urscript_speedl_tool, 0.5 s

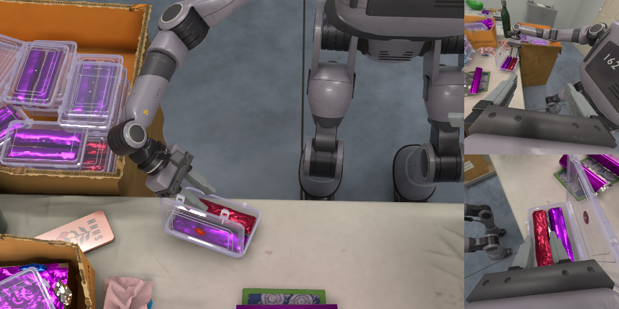R -95 1371 784, 67 70 -25, -36 0 -93, 33. L 374 1087 819, -83 43 35, 37 -4 93, 94. Camera 1448, -2 84 54, 100 3 0

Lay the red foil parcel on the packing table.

speedl(in_tool([-0.001, 0.002, 0.050, 0.08, -0.01, 0.10]), a=5) # right
rq_move(165) # right
speedl(in_tool([0.000, 0.000, 0.000, 0.00, 0.00, 0.00]), a=5) # left
rq_move(0) # left
